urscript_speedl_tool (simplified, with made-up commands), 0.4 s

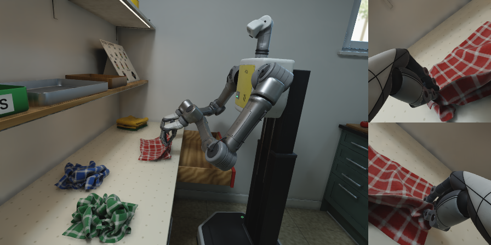R -94 442 1340, -14 99 -1, -99 -14 -7, 0, tips 19 50 131, 28 60 135, 6 59 135, -11 54 131. L -69 424 1092, -14 99 0, 99 14 3, 0, tips 17 -43 134, 26 -53 135, 9 -58 136, -11 -51 132. Base. Camera 1313, 2 26 97, 100 -7 0

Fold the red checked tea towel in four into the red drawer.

right: speedl(in_tool([-0.025, 0.036, -0.130, -0.21, 0.00, 0.05]), a=5)
right: rq_move(255)
right: set_thumb([0.001, 0.005, -0.002])
right: set_index([-0.001, -0.001, 0.003])
right: set_middle([-0.001, -0.005, 0.000])
right: set_ring([0.000, -0.005, 0.000])
left: speedl(in_tool([0.005, -0.052, -0.079, 0.20, 0.02, 0.06]), a=5)
left: rq_move(255)
left: set_thumb([0.000, 0.000, 0.000])
left: set_index([0.000, 0.000, 0.000])
left: set_middle([0.000, 0.000, 0.000])
left: set_ring([0.000, 0.000, 0.000])
set_base([0.000, 0.000, 0.000])
